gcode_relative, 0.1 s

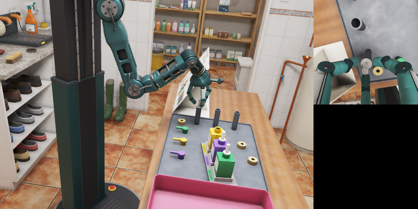R 381 292 123, 8 10 -99, -32 -94 -12, 34, tips 0 -25 152, 22 13 153, -22 13 152. Base. Camera 885 -862 692, -49 76 -44, 82 57 7

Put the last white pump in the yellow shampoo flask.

G91 G1 X0.0 Y0.0 Z0.0 A0.0 B0.0 C0.0 S28.1
M100 (thumb) 0.0 4.3 -0.3
M100 (index) -5.2 -2.6 0.0
M100 (middle) 4.4 -2.0 -0.3
